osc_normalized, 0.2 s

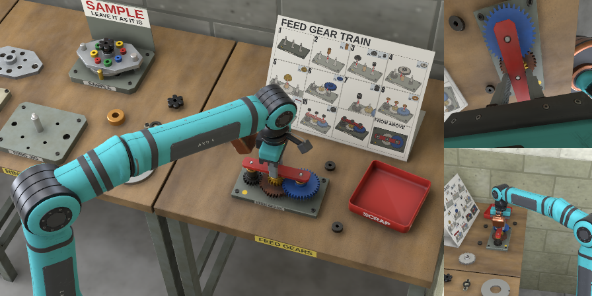R 558 -410 92, 0 1 -100, -100 -1 0, 30. Camera -524 -809 1565, 57 29 -77, 36 -93 -8

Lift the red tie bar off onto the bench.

[-0.001, 0.063, 0.104, -0.009, 0.005, -0.111, 0.64]
